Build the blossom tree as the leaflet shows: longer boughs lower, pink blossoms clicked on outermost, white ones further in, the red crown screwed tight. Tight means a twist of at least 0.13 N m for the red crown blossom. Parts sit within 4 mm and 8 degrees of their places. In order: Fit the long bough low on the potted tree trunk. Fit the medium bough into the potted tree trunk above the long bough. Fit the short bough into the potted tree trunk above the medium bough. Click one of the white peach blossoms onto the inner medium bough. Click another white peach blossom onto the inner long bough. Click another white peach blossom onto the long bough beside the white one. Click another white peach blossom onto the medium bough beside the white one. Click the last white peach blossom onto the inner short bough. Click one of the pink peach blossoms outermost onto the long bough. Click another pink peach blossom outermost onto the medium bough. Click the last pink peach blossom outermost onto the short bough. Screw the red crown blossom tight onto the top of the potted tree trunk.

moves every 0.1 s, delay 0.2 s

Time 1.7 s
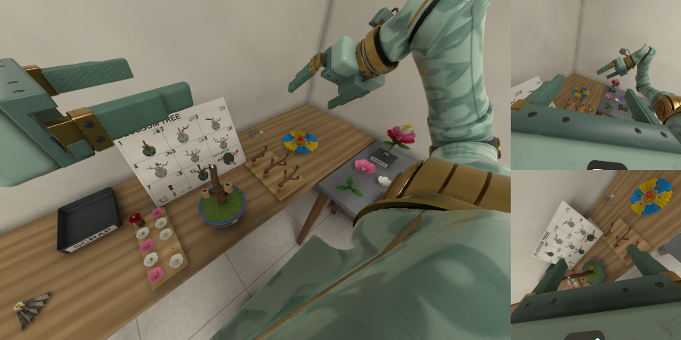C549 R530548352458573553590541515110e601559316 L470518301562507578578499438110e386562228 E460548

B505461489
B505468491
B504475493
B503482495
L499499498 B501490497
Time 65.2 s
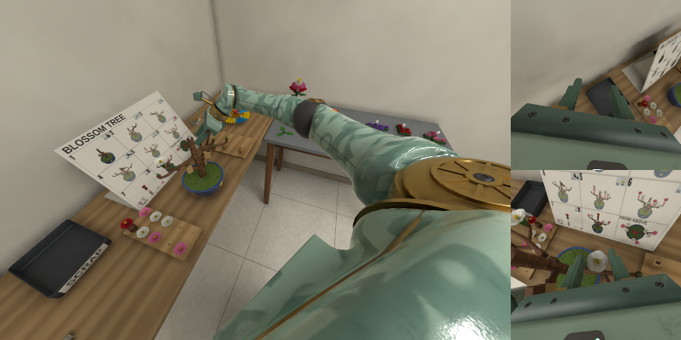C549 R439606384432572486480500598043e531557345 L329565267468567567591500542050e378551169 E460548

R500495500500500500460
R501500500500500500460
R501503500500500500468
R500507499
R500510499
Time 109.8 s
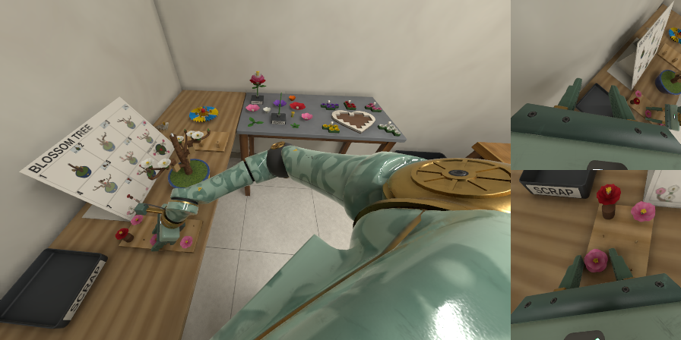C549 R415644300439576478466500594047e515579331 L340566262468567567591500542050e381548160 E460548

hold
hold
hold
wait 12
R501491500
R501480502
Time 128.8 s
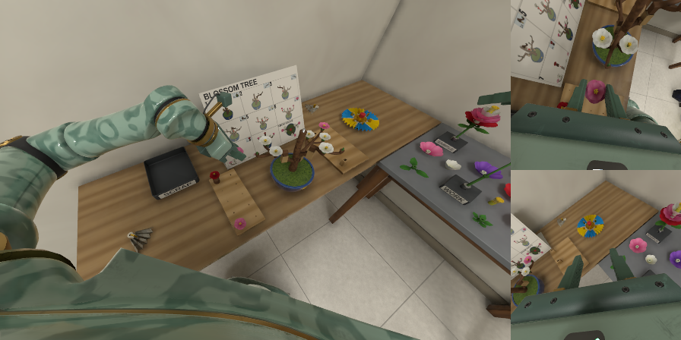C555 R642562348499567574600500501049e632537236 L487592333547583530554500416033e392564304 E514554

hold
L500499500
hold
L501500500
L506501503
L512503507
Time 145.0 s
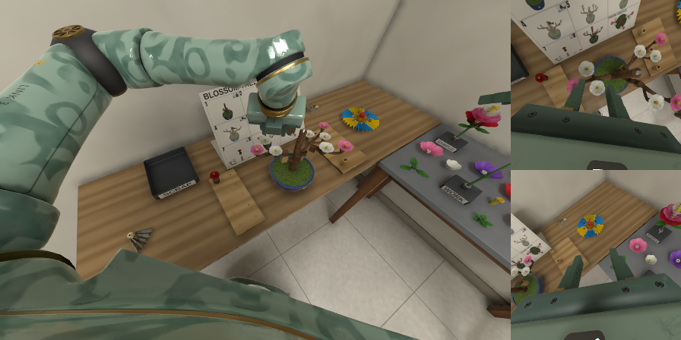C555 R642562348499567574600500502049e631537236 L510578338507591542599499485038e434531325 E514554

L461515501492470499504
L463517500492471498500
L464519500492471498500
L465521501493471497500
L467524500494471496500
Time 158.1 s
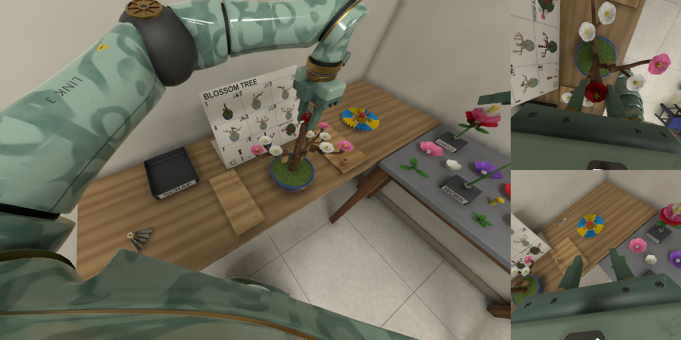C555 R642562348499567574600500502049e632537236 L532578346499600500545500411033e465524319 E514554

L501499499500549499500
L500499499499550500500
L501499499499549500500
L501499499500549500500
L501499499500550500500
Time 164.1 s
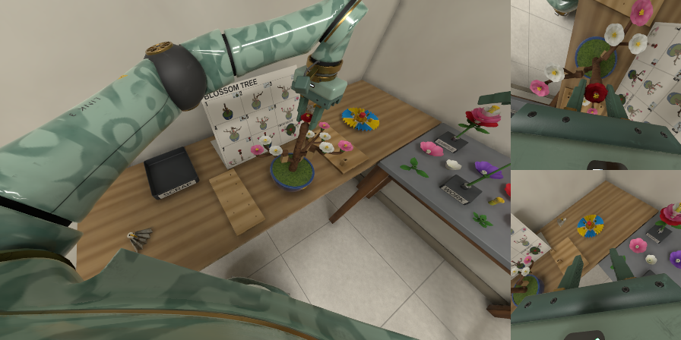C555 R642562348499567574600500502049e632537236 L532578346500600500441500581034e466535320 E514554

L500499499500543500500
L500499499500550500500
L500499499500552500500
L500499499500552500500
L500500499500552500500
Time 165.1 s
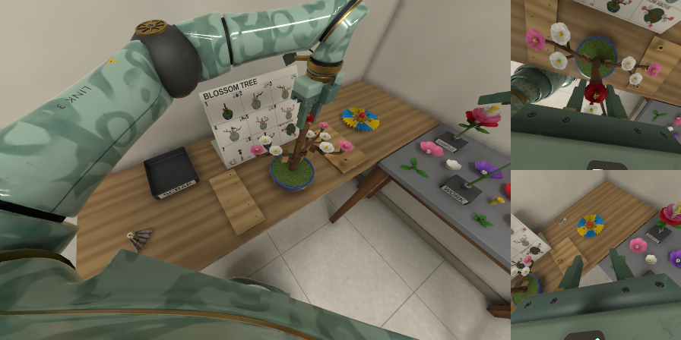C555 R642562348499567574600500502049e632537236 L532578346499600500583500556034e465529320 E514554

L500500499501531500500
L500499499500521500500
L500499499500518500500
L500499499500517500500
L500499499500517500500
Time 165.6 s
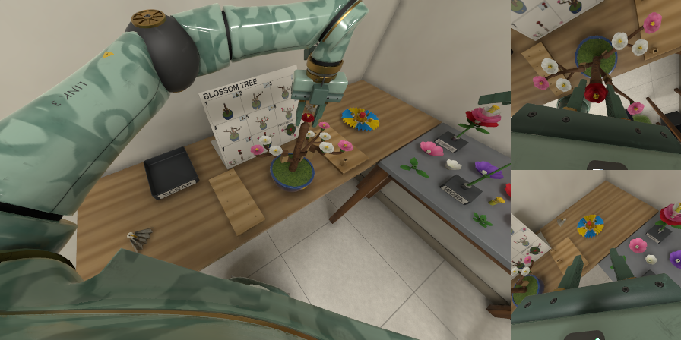C555 R642562348499567574600500501049e632537236 L532578346500600500599500485034e465526319 E514554

L500499499500517499500
L500499499500517500500
L500499499500517500500
L500499499500493500500
L500499499500486500500
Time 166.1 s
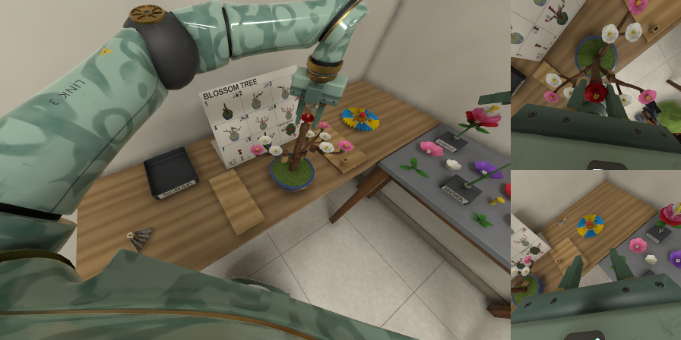C555 R642562348499567574600500501049e632537236 L532578346499600500589500454034e465525319 E514554

hold
hold
hold
L500499499500505500500
L500499499500511500500
L500499499500513500500
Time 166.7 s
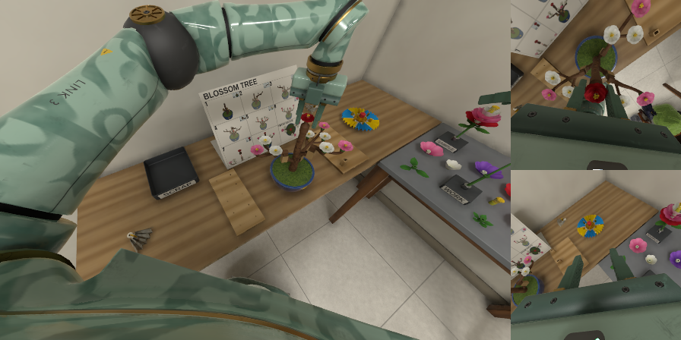C555 R642562348499567574600500501049e632537236 L532578346499600500592500461034e465525319 E514554

L500499499500512500500
L500499499500508500500
hold
hold
L500499499500508499500
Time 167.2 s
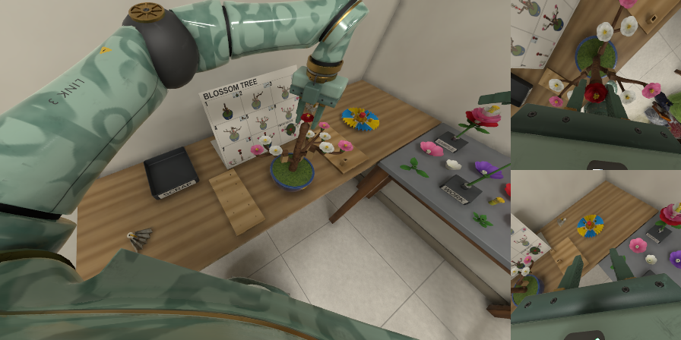C555 R642562348499567574600500501049e632537236 L532578346499600500583500444034e465525319 E514554

L500499499500514499500
L500499499500511500500
hold
hold
L500499499500508500500
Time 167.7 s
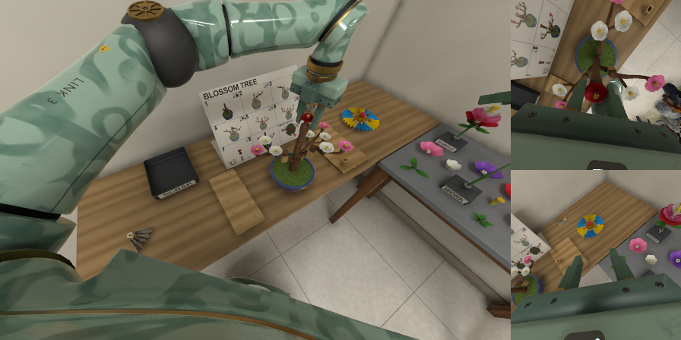C555 R642562348499567574600500502049e632537236 L532578346499600500574500433034e465524319 E514554

L500499499500514500500
L500499499500510500500
L500499499500504500500
hold
hold
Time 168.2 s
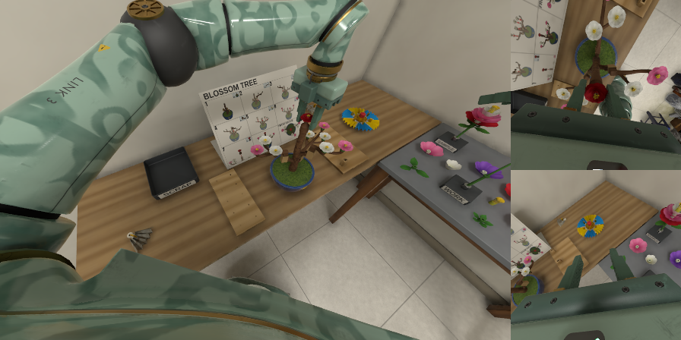C555 R642562348499567574600500501049e632537236 L532578346499600500564500424034e465524319 E514554

L500499499500507499500
L500499499500512499500
L500499499500509500500
hold
hold
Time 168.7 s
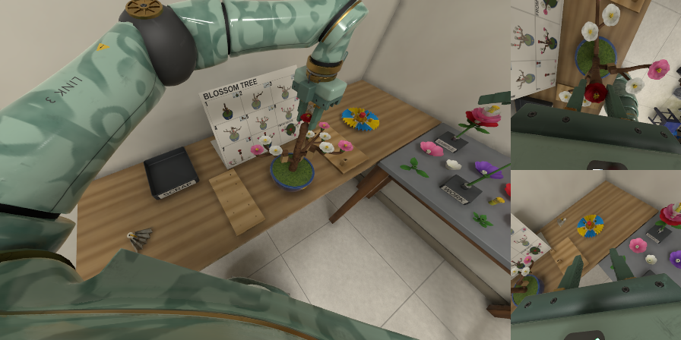C555 R642562348499567574600500502049e632537236 L532578346500600500555500417034e465524319 E514554

L500499499499508500500
L500499499499515500500
L500499499500511500500
hold
hold
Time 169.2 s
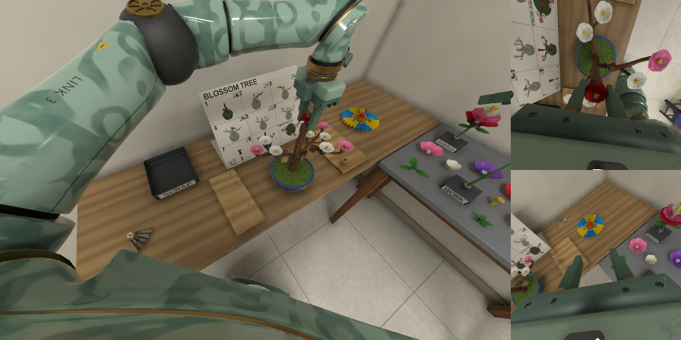C555 R642562348499567574600500501049e631537236 L532578346499600500542500409034e465523319 E514554

L500499499500514499500
L500499499500529499500
L500499499500538500500
L500499499499543500500
L500499499499547500500
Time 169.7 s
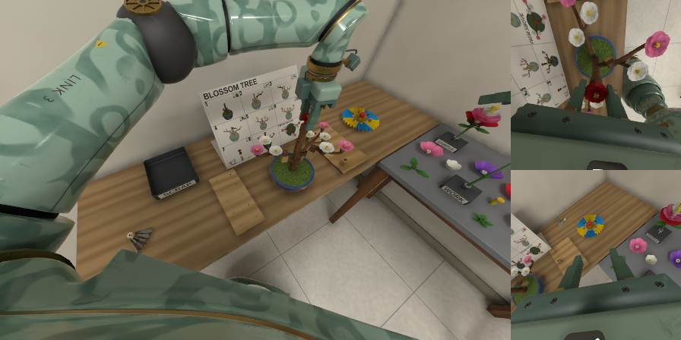C555 R642562348499567574600500502049e632537236 L532578346500600500521500402034e465523319 E514554

L500499499500547500500
L500499499499547500500
L500499499499547500500
L500499499500548500500
L500499499500547500500
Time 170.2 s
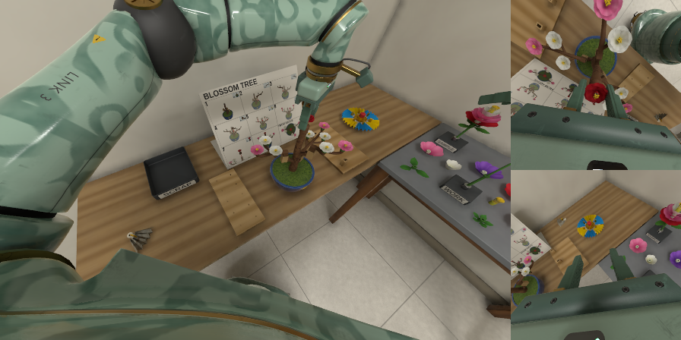C555 R642562348499567574600500502049e632537236 L532578346499600500440500420034e466521318 E514554

L500499499499547500500
L500499499499547500500
L500499499500547500500
L500499499500544500500
L500499499500528500500
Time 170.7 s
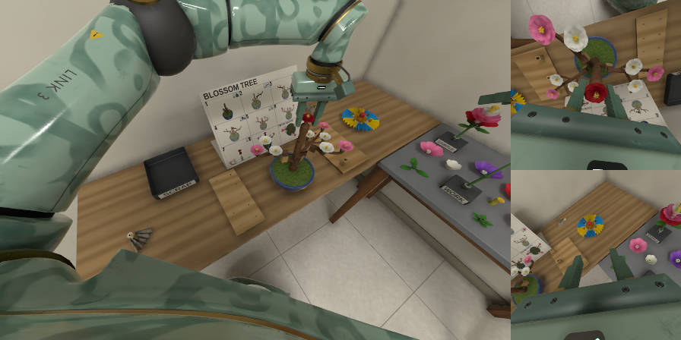C555 R642562348499567574600500502049e632537236 L532579346500600500400500505034e466519318 E514554

hold
hold
hold
L500499499500500500512
hold
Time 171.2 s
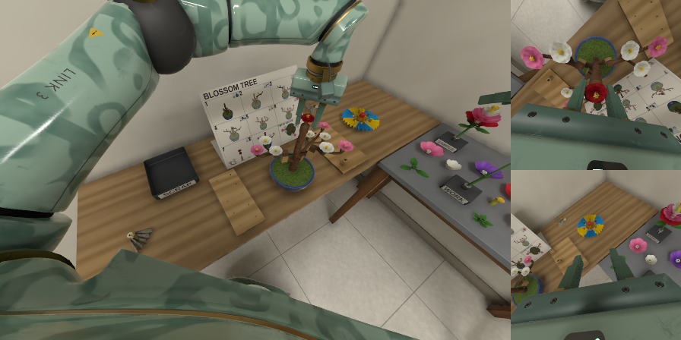C555 R642562348499567574600500501049e632537236 L532579346499600500407500538034e466519317 E514554

hold
hold
L499499500500491500500
L499499500500477500500e499505502
L499500500500464500500
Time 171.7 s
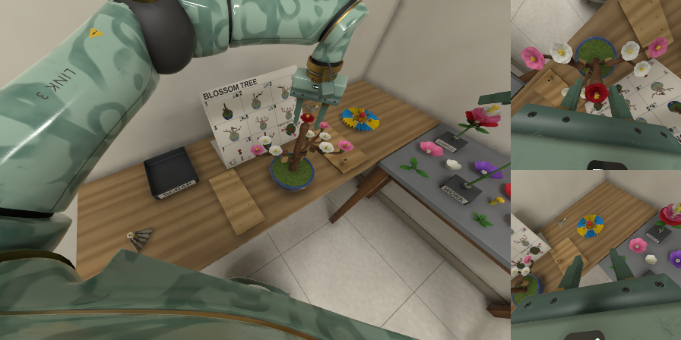C555 R642562348499567574600500501049e631537236 L532578346499600500407500536046e466519317 E514554

L499500499500454500500
L500499499501449500500
L500499499501448500500
L500499499500448500500
L500499500500448500500
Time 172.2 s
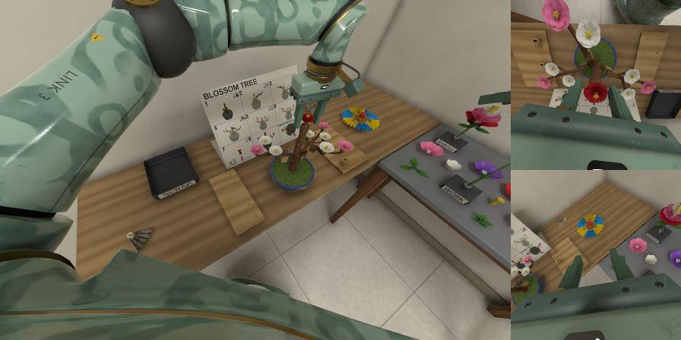C555 R642562348499567574600500502049e631537236 L532578346500600500408500460046e465520318 E514554

L500500500500447500500
L499500499500448500500
L499499499500448500500
L500499500500447500500
L500500500501447500500
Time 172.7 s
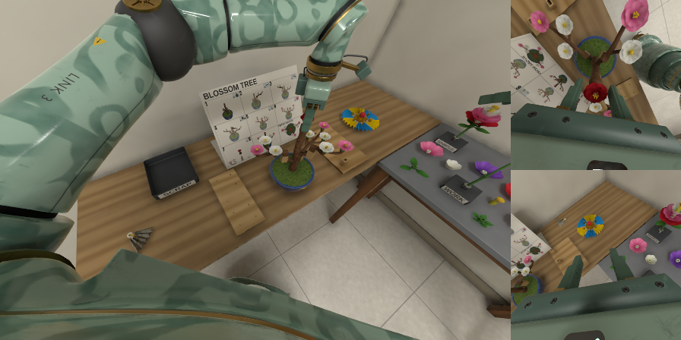C555 R642562348499567574600500501049e631537236 L532578346500600499482499402046e465522318 E514554

L500500499501448501500
L499499499500448500500e500506502
L499499499500448500500
L499500500500448500500
L500500500500448500500
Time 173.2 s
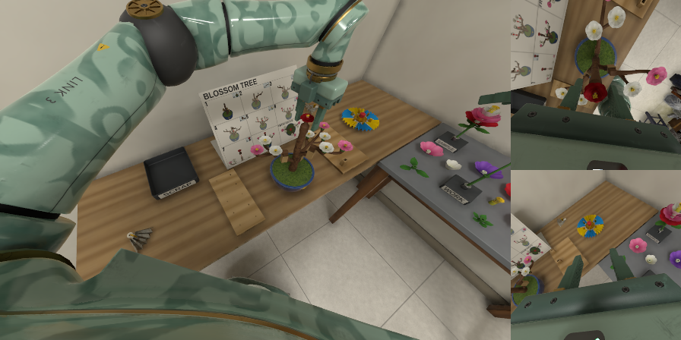C555 R642562348499567574600500501049e631537236 L532578346500600500573500431046e465524319 E514554

L500499499500447500500
L499499499500448501500
L499499500500448501500
L500500500501448500500e501509502
L500500499501448500500
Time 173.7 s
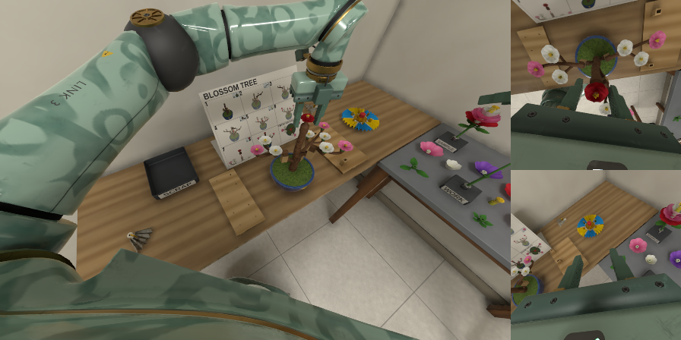C555 R642562348499567574600500502049e631537236 L532578346500600499598501522046e465526319 E514554

L499500499500447500500
L500499499500448500500
L500500499500448501500
L500500500500448501500
L499499500500448500500
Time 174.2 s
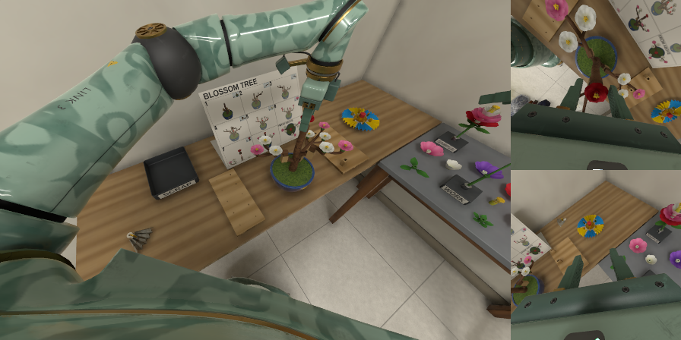C555 R642562348499567574600500502049e632537236 L532578346500600500535500594046e465530320 E514554

L499500499500447500500
L499500499500448500500
L500499499500460500500
L500499500500480500500
hold
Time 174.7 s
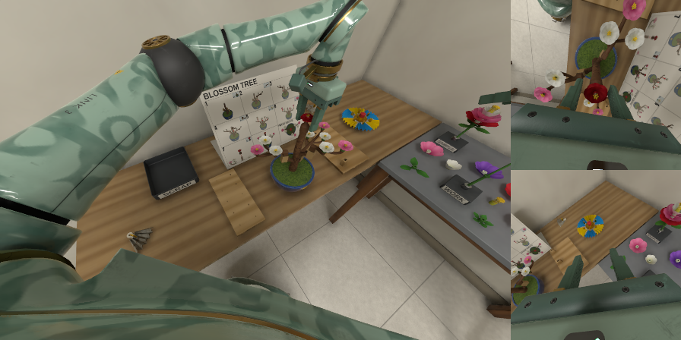C555 R642562348499567574600500501049e632537236 L532578346500600500443500582046e465533320 E514554

hold
hold
L500500499500502500483
L500500499500503500500
L499499499500504500500
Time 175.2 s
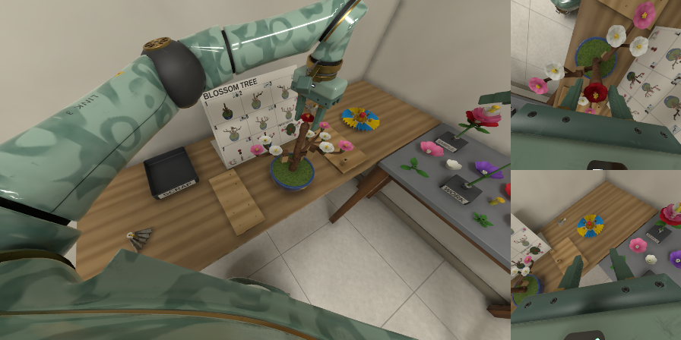C555 R642562348499567574600500501049e631537236 L532578346500600499435500576046e465533320 E514554

L499499499501506500500
L500499499500515500500
L500500499500526500493
L500500499500538500500
L499500499500547500500
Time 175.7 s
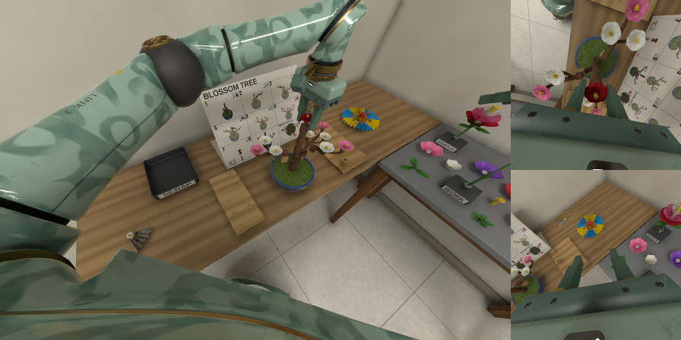C555 R642562348499567574600500502049e631537236 L532578346500600499446500584034e465533320 E514554

L499500499500551500500e499497500
L500500499500552500500
L500500499500552500500
L500500499500550500500
L500500499500537500500
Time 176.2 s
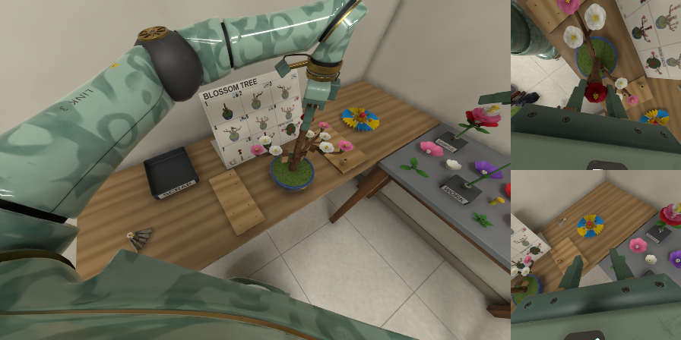C555 R642562348499567574600500501049e631537236 L532578346500600500528500596034e465530320 E514554

L500500499500524500500
L500500499500519500500
L500500499500518500500
L500500499500517500500
L500500499500517500500
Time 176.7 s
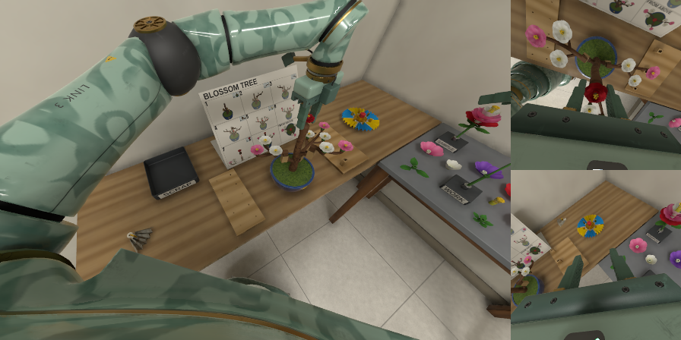C555 R642562348499567574600500502049e632537236 L532578346500600500582500557034e465528320 E514554

L500500499499517500500
L500500499499517500500
L500500499500517500500
L500500499500517500500
L500500499500517500500
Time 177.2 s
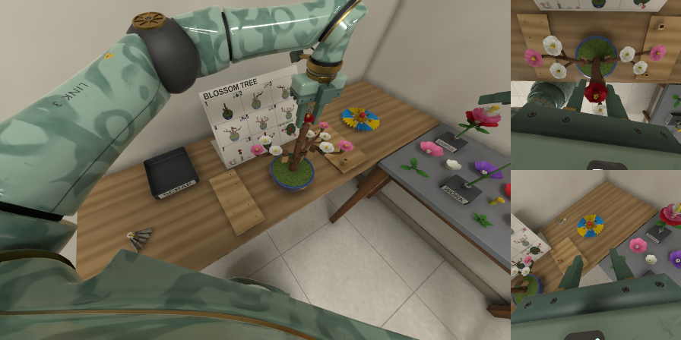C555 R642562348499567574600500502049e632537236 L532578346500600500596500528034e465527319 E514554

L500500499500517500500
L500500499500517500500
L500500499500517500500
L500500499500517500500
L500500499500517500500
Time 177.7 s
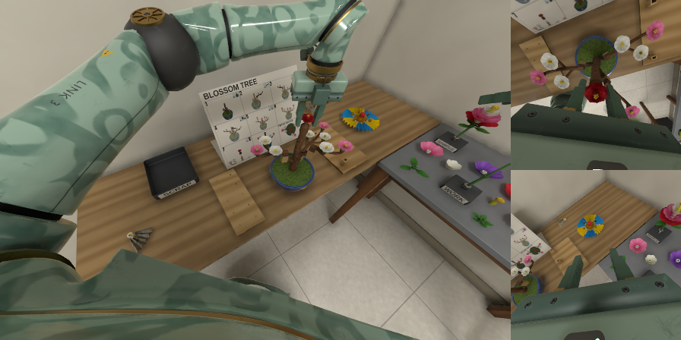C555 R642562348499567574600500501049e632537236 L532578346499600500600501495034e465526319 E514554

L500500499500518500500
L500500499500518500500
L500500499500517500500
L500499499500496500500
hold
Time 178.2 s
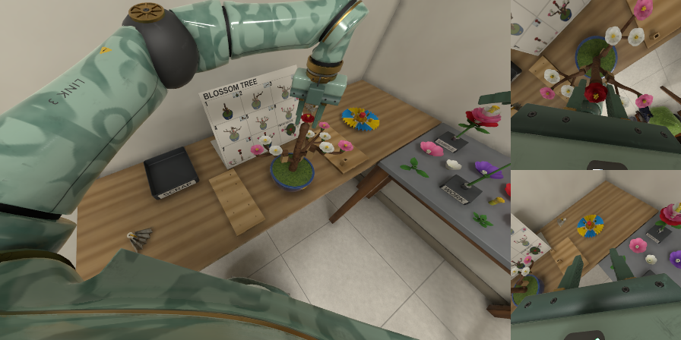C555 R642562348499567574600500501049e632537236 L532578346499600500593501463034e465525319 E514554

hold
hold
hold
L500499499500505500500
L500499499500511500500
L500499499500513500500
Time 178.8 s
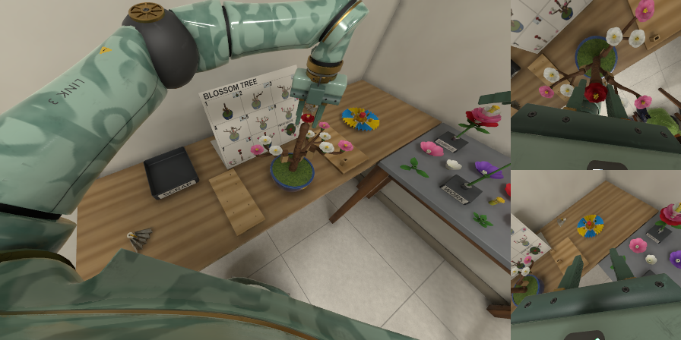C555 R642562348499567574600500502049e632537236 L532578346499600500595501469034e465525319 E514554

L500499499500513500500
L500499499500508500500
hold
hold
L500499499500509500500
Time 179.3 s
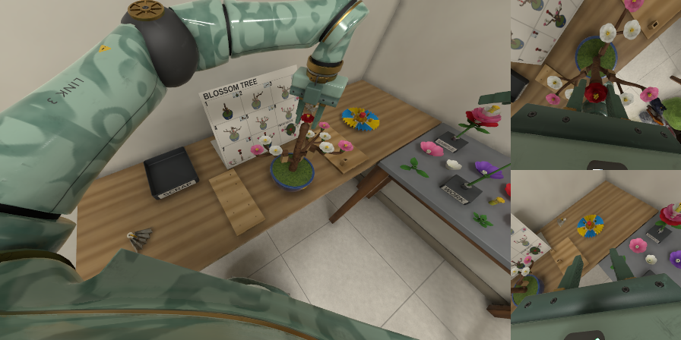C555 R642562348499567574600500501049e632537236 L532578346499600500587501451034e465524319 E514554

L500499499500517500500
L500499499500512500500
hold
L500499499500501500500
hold
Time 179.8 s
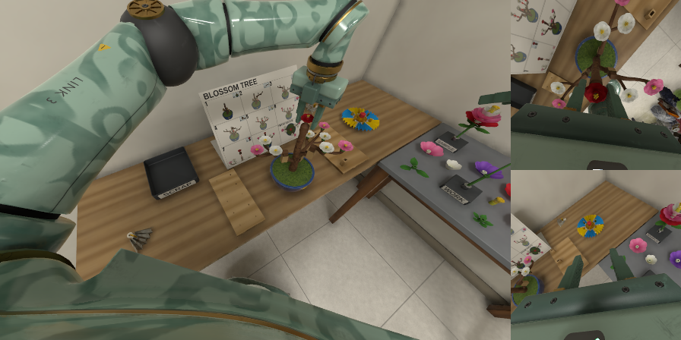C555 R642562348499567574600500501049e632537236 L532578346499600500579501438034e465524319 E514554

hold
L500499499500508500500
L500499499500515500500
L500499499500511500500
hold
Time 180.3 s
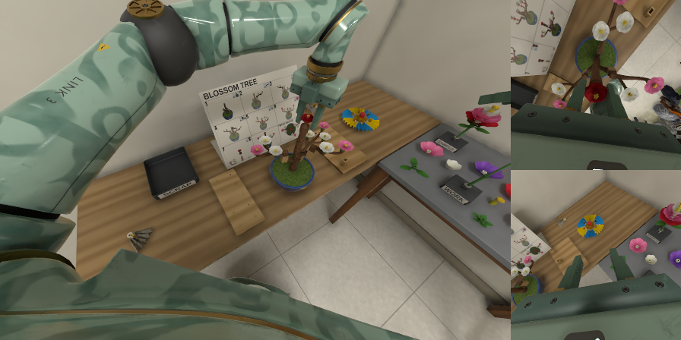C555 R642562348499567574600500502049e632537236 L532578346499600500577501436034e465523319 E514554

hold
L500499499500507500500
L500499499500512500500
L500499499500509500500
hold
